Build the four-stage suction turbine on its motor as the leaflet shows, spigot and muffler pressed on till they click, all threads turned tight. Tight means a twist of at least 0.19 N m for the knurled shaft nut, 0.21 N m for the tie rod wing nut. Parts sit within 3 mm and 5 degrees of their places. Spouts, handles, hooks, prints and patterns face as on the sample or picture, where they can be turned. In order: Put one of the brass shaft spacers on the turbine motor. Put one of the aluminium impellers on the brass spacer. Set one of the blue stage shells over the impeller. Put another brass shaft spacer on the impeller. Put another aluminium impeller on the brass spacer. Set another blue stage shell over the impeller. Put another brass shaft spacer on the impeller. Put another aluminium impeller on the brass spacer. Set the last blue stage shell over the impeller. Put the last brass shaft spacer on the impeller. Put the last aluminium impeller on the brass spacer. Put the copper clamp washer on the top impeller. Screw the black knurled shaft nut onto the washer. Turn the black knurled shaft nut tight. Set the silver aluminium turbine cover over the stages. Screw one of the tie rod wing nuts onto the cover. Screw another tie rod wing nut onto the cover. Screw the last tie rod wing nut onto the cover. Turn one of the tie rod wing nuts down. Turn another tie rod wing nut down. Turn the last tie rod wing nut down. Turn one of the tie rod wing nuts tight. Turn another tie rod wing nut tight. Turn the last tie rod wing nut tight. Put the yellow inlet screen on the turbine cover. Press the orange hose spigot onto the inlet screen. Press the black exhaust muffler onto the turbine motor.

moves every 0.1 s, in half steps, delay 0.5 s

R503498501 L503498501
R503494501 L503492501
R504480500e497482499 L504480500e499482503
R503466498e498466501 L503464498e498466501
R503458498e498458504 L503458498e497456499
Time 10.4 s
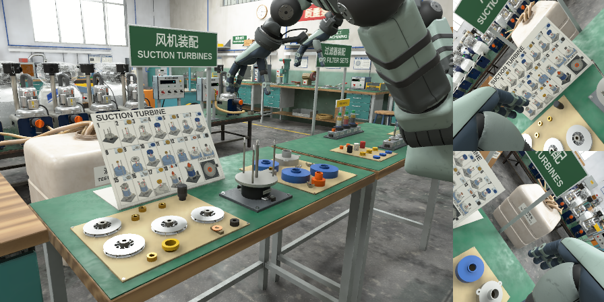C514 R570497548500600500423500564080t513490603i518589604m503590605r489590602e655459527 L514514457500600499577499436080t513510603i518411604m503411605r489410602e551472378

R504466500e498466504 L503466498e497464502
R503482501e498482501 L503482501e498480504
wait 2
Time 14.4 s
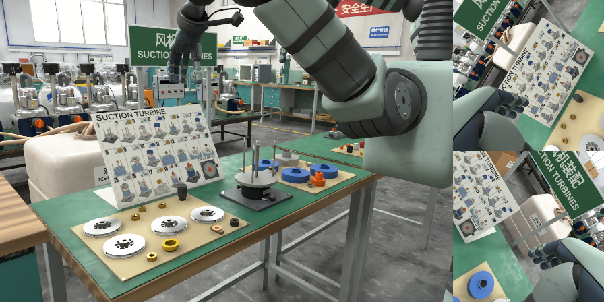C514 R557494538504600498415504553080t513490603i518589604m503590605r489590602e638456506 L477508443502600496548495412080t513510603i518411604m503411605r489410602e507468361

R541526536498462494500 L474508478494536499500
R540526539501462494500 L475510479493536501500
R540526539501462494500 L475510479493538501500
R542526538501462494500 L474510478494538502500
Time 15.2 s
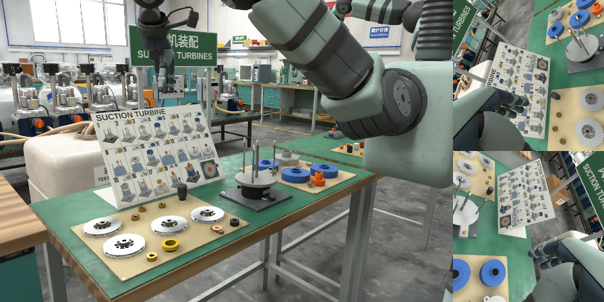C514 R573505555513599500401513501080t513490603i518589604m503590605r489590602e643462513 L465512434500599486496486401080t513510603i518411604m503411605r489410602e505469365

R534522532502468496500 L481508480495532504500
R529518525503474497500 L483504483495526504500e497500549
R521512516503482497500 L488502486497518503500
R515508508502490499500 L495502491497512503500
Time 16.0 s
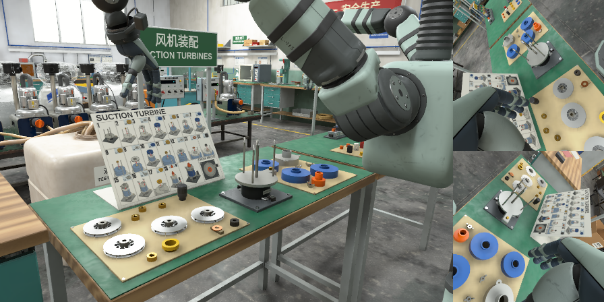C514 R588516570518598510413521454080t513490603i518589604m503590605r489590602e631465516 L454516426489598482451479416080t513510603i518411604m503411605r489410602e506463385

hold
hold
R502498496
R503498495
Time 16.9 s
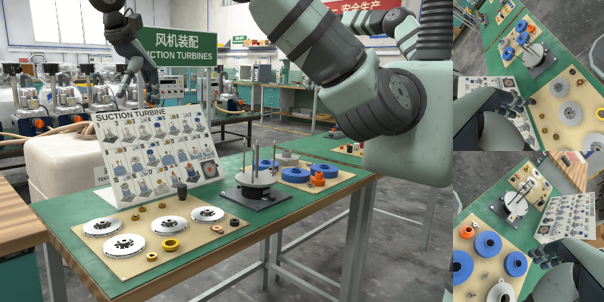C514 R589516571519598511415522451080t513490603i518589604m503590605r489590602e630466516 L454516425488598481448478418080t513510603i518411604m503411605r489410602e506463388

Li497500500m500540488r500532497
Li496500500m501547471r501553476
Li497500500m502537460r502548460
Li498500500m502517468r502526458
Lr501506474
Lr501499490
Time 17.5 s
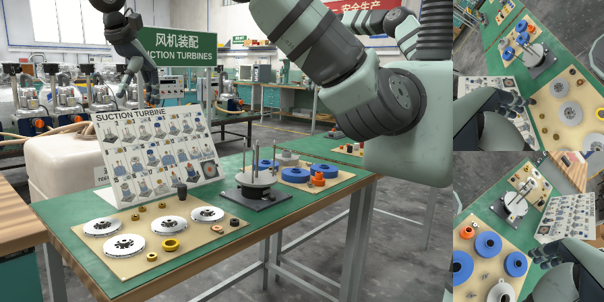C514 R589516571519598511415522451080t513490603i518589604m503590605r489590602e630466516 L454516425488598481448478418080t513510603i517411604m503413605r489411602e506463388

Lm500501498r500500496
Rm500499500 Lr500500498
Ri498500500m500487500r500493501 Lm500500499
Ri497500500m500460488r500468497
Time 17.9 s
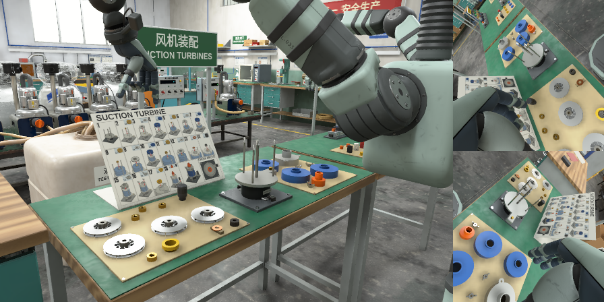C514 R589516571519598511415522451080t513490603i518589604m503590605r489590602e630466516 L454516425488598481448478418061t513510603i513411604m505462569r491466567e506463387

Ri496500500m501453471r501447476
Rm502462460r502453458
Ri498500500m502483468r502474460
Rm501495483
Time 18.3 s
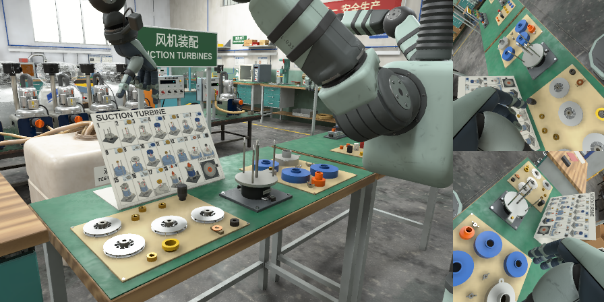C514 R589516571519598511415522451080t513490603i518589604m503589605r489590602e630466516 L454516425488598481448478418060t513511603i513411604m505464563r492466556e506463387

hold
Rr500500495
R502504496t500503501i500497501m500500499 L504504502t500497501i500503501
R498516491t500506501i500494501 L504516507t500493501i500507501
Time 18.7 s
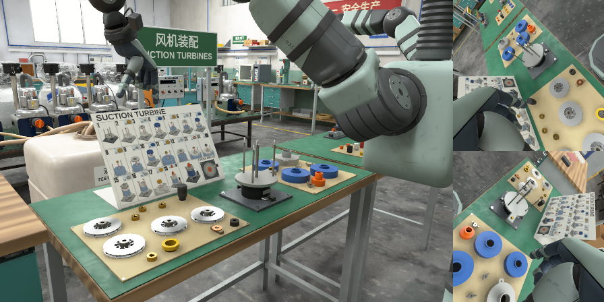C514 R589516571519598511415522451062t513490603i514589604m505539573r491535573e630466516 L454516425488598481448478418060t513511603i513411604m505463562r492466556e506463387

R491530486497502500500t500509499i499490498 L503530516502498499500t500491499i499510498
R487544482497506500500t500511494i500489493 L502542524500494497500t500490494i500510493
R482560476493512501500t500511489i500490489e515526521 L500554534501488494500t500489489i500510489
R479574471487518500500t500511488i500491489 L498568541499482490500t500489488i500509489
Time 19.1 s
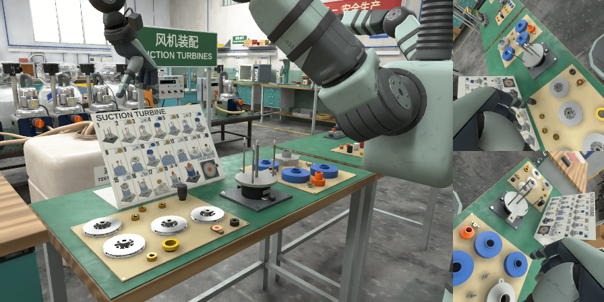C514 R589517571519598511415522451060t513489603i513589604m505537563r492533558e630466516 L454516425488598481448478418060t513511603i513411604m505463562r492466556e506463387

R476582471484524500500t500508493i500497496 L497576547500474487500t500490491i500510492
R474582472481528503500t500504499i500496500m500500499r500500499 L497576547501470486500t501490495i501510496
R479578471480530504500t500499499i500500498m500499500 L497572544503466485500t501490498i501509499
R481574471478532505500t500502498i500497497 L498566538503466485500t500496499i500503499
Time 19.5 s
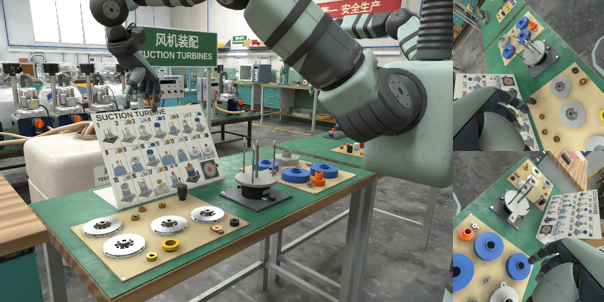C514 R587524568519598509414521454043t513501602i513576601m505537562r492533556e633467517 L454523429490598481450479416043t513499601i513424601m505463562r492466556e503465386

R481572474478532505500t500501497 L498562535504466483500t500501500i500501500
R481572474480532507500t500503499i500498500 L498562535504466483500t500499500i500502500
R480576473479530509500t500509498i501491498m500500498r500501498 L497562537507466484500
R479578471479530509500t500501500i500499500m500501500r500501500 L498560535507466484500t500497500
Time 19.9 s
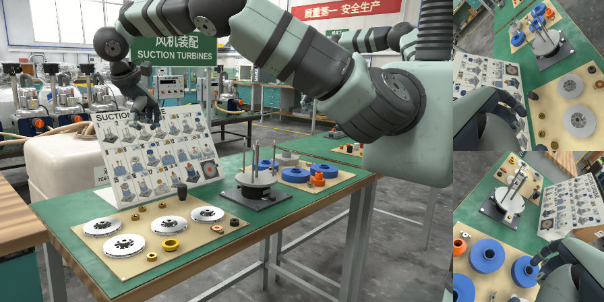C514 R581541562518598493407515467030t513510593i513569595m505537562r492533556e639476523 L453539439503598480464483408024t513487591i513436591m505463562r492466556e496476388

R479582471482528510500r500500501 L497560534508466485500t500498499i500503499
R477582470485524510500 L497562534508468485500t500493498i501507498m500500498r500500498
R480578470486518509500t500498500 L498566535510468487500t500500499i500501500m499500500r500500499
R481568474492512506500i500501500e498550507 L498570538510468487500t500500501i499498501m500500501r500500501
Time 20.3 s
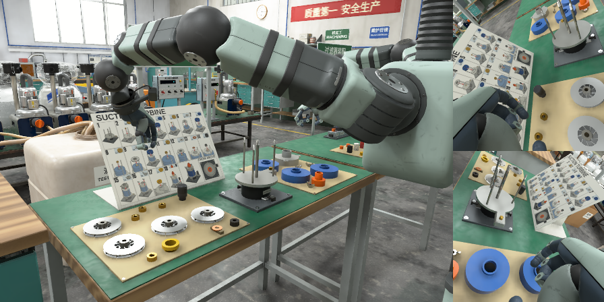C514 R577556556511596475401508488027t513511591i513567592m505536562r492533555e645488529 L453553447519597485486487402020t514484591i514440591m505463562r492466556e491487388

R484552477495508504500 L497574544511470488500t500502501m500500501r500500501
R489536483 L499578545512474490500
R494522489 L499572543509480492500i500499500
L501562536506486495500
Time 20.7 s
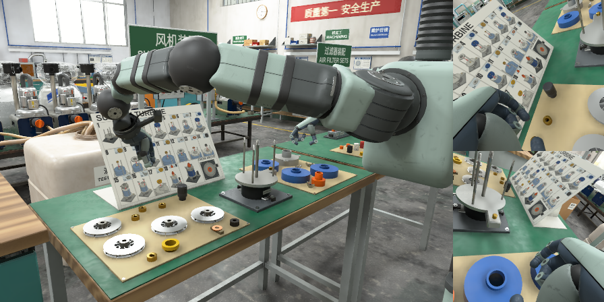C514 R571573550499592461400501506026t513513591i513566591m505537562r492534556e651501531 L453565455532595496509493401012t514479590i515445590m505463561r492466555e487498387

L500548528503492497500
L502536522
L503522513501498502500
hold
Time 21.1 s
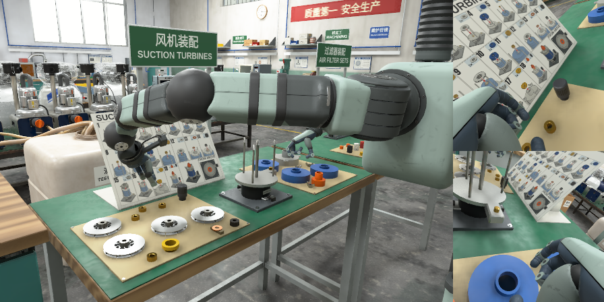C514 R568583546495591458401499511027t513512591i513567591m505537562r492534556e650508532 L452581465539591510529499404015t514480590i514441592m505463562r492466556e486511388

L502500499
hold
hold
L505508506
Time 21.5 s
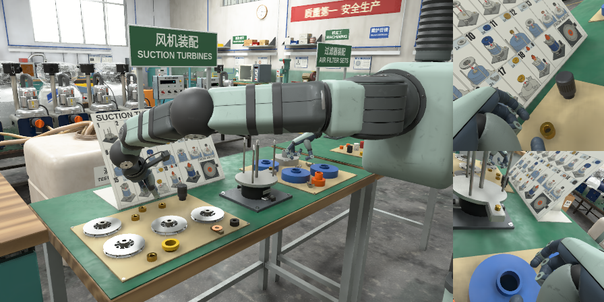C514 R568584546495591458401499511027t513512591i513567591m505537562r492534556e650509533 L452591471541590514533500406016t514481590i514441591m505463562r492466556e486519394

L509518514
L512534521
L511544519
L509544514499500498500
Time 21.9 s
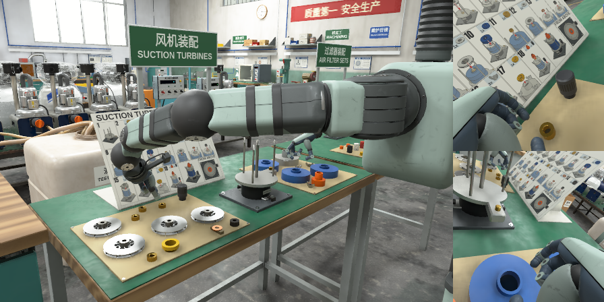C514 R568584546495591458401499511027t513512591i513567591m505537562r492534556e650509533 L452592471540591515534500406016t514481590i514441591m505463562r492466556e487520395

L505530503
L504514499
hold
hold
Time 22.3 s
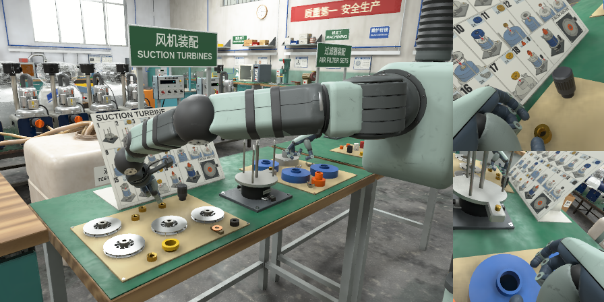C514 R568584546495591458401499511027t513512591i513567591m505537562r492534556e650509533 L453597475540590514534500406016t514481590i514441591m505463562r492466556e487522398

hold
L500498497
hold
Lt500497500i500503500
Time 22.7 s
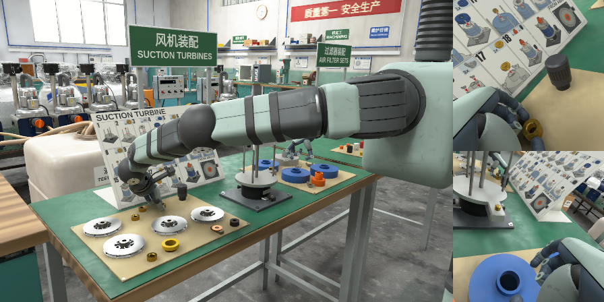C514 R568584546495591458401499511027t513512591i513567591m505537562r492534556e650509533 L454603476541590514534499406016t514481590i514441591m505463562r492466556e489527402

Lt501495500i501505500
hold
Li501505500
Lt500498500
Lt500501499i500502499
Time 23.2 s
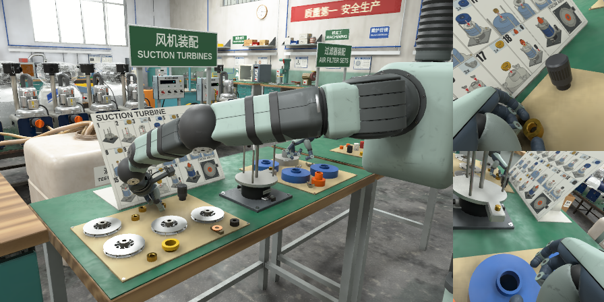C514 R568584546495591458401499511027t513512591i513567591m505537562r492534556e650509533 L454603476541590514534499406016t514481590i514441591m505463562r492466556e489527402

Lt500496498i501505497m500500498r500500498
Lt501491496i502509495m500500497
Lt501489496i502510495r500500497
Lt501489495i501511495m500500497
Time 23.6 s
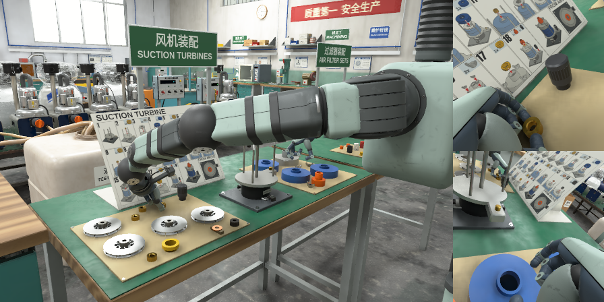C514 R568584546495591458401499511027t513512591i513567591m505537562r492534556e650509533 L454603476541590514534499406009t515476591i515446592m505463562r492466556e489527402

L503492497t501489495i501512495m500500497r500500498
L504482499r500500498
L513468503m500500497r500500498e498486491
L529454507e494478477
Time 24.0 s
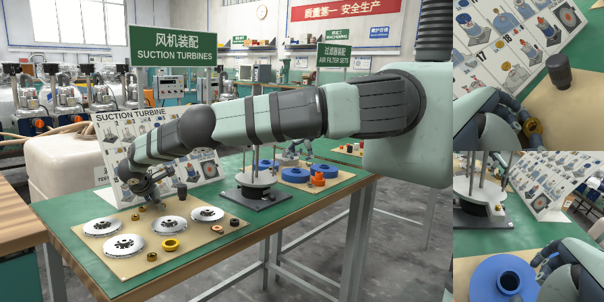C514 R568584546495591458401499511027t513512591i513567591m505537562r492534556e650509533 L454603476541590514534499406008t514476590i516447591m505463560r492466554e489527402

L550442513500504500500m500500498r500500498
L569432521500508500500m500500498r500500498
L581426526500510500500
L588428528500512500500
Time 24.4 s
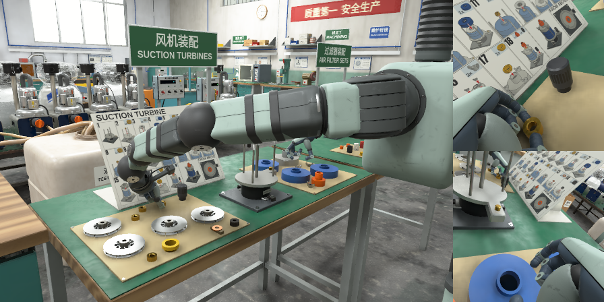C514 R568584546495591458401499511027t513512591i513567591m505537562r492534556e650509533 L454600476541590514534499406008t514476590i515447592m505463557r492466551e488526401

L588430528500516500500m500499499r500499499
L588430528500518500500
L588428528500518500500
L588430528500518500500e503474519
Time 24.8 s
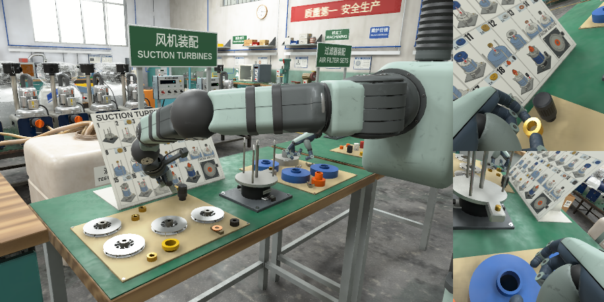C514 R568584546495591458401499511027t513512591i513567591m505537562r492534556e650509533 L465588479541590513531499405008t515476590i515447592m505463554r492466549e487519395

L590434530502518499500r500499499
L592440530502518499500
L597446532500516500500
L601454533500514500500
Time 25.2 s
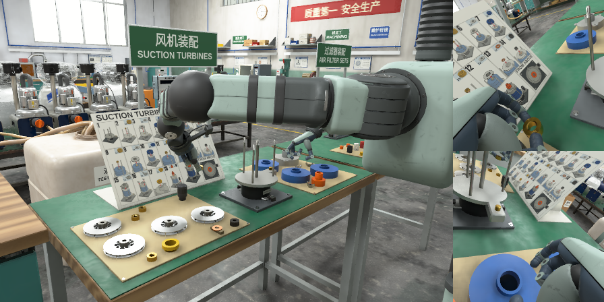C514 R568584546495591458401499511027t513512591i513567591m505537562r492534556e650509533 L483574485541591508520499402008t515476590i515447592m505462553r492465548e486511392

L598466530500510500500
L590480527500508500500
L569488521e508498535
L547494513e505506525
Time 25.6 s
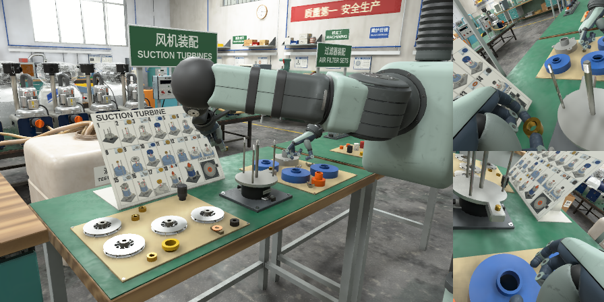C514 R568584546495591458401499511027t513512591i513567591m505537562r492534556e650509533 L502561492542591503508500400008t515476590i515447592m505462553r492464547e487506396

L525498505
L511500501
hold
hold
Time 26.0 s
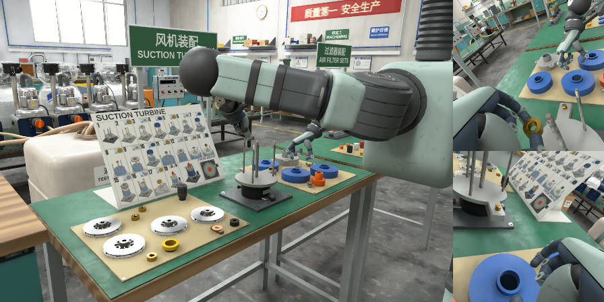C514 R568584546495591458401499511027t513512591i513567591m505537562r492534556e650509533 L521555498542591500501500400008t515476590i515447592m505462553r492464547e489501404

L499498496
hold
hold
L498498494
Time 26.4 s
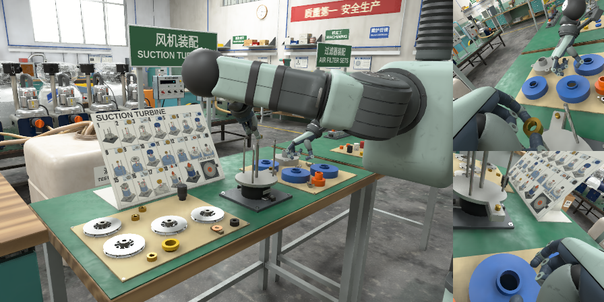C514 R568584546495591458401499511027t513512591i513567591m505537562r492534556e650509533 L526554500542591500501500400008t515476590i515447592m505462553r492464547e490502408

hold
hold
L500498497
hold
hold
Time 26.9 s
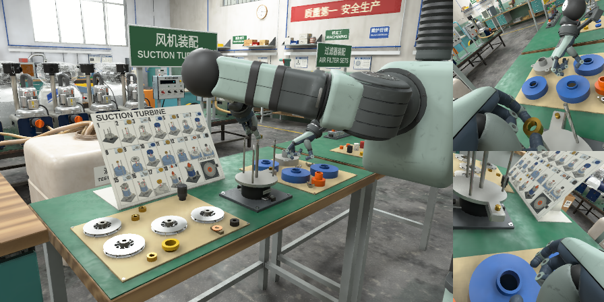C514 R568584546495591458401499511027t513512591i513567591m505537562r492534556e650509533 L526554500542591500501500400008t515476590i515447592m505462553r492464547e490502407

L499500498502500499500
L496504498
L497506497500500497500
L499508496
L500510497
L500510497
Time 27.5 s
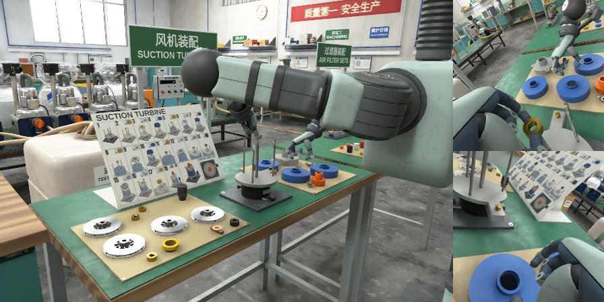C514 R568584546495591458401499511027t513512591i513567591m505537562r492534556e650509533 L525554499542591500501500400008t515476590i515447592m505462553r492464547e490502407

hold
L500502497
hold
hold
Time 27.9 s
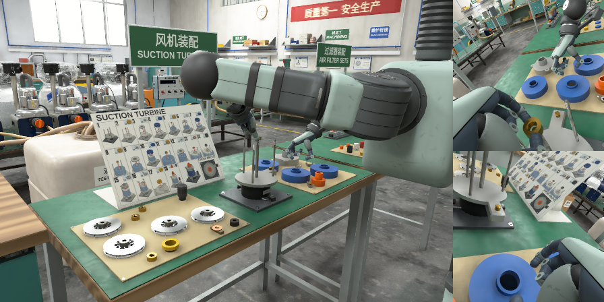C514 R568584546495591458401499511027t513512591i513567591m505537562r492534556e650509533 L525556499544590500501500400008t515476590i515447592m505462553r492464547e489503407

L500508497
L500522497
L500544497
L500564497501500502500t500489495i502512493
L500582497
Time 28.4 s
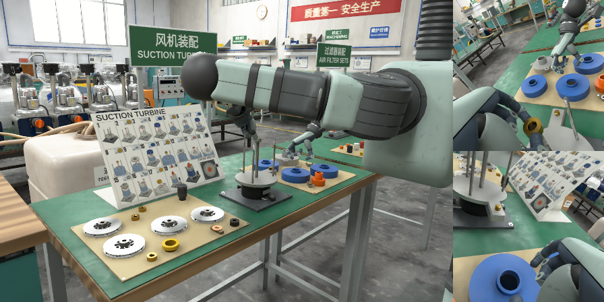C514 R568584546495591458401499511027t513512591i513567591m505537562r492534556e650509533 L525557500544590500501500400008t515476590i515447592m505462553r492464547e489503407

L500592497e499556511
L500584497
L499566498
L499544498
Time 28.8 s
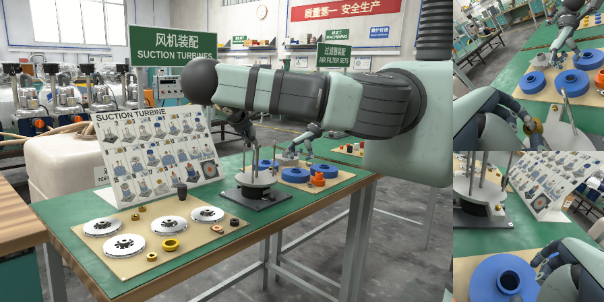C514 R568584546495591458401499511027t513512591i513567591m505537562r492534556e650509533 L525563500544590500501500400008t515476590i515447592m505462553r492464547e489506407

L500528497
L500512497
hold
hold
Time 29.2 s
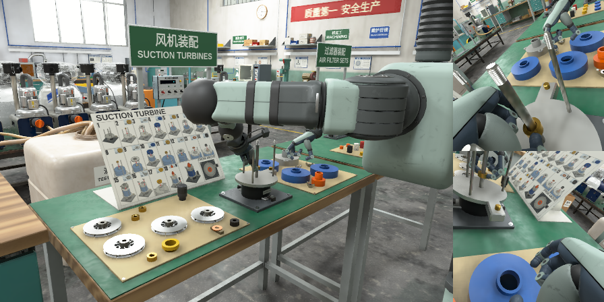C514 R568584546495591458401499511027t513512591i513567591m505537562r492534556e650509533 L525581500543590501500501400008t514476590i515447592m505462553r492464547e489515409

R495506491 Lt500492497i502510495
R488518486 Lt500497499i501503499
R483534483500502500500 Lt500501500i500499500
R483544483
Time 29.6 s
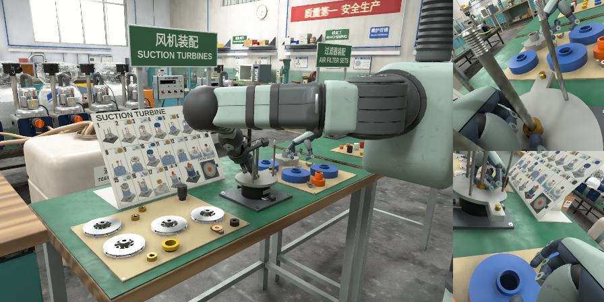C514 R568584546495591458401499511027t513512591i513567591m505537562r492534556e650509533 L525586500543590501501501400008t514476590i515447592m505462553r492464547e490519410

R488540486 L500490497t500501500
R496528493501500502500 L500476497t500502500i500499500
R500512497 L500450497t499504500i499497500
L500428497t499506500i499495500
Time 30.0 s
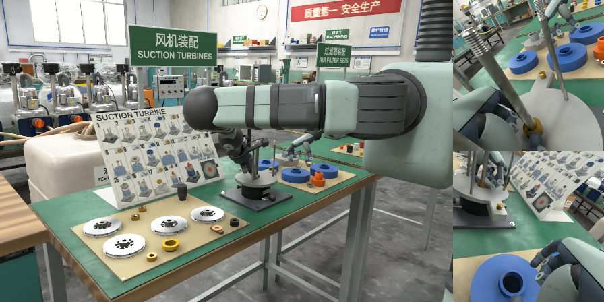C514 R566587544495591458401499511027t513512591i513567591m505537562r492534556e649510533 L525586500543590501501501400008t514476590i515447592m505462553r492464547e490519410

L502408496t499503500m500501503r500501502e498454494
Re496504501 L499398496500502500500t501500500m500501506r500501504e501452494
L494392492t501499500m500501506r500501505e501448489
R503502497 L490398485498502501500m500500505r500501505e503452487
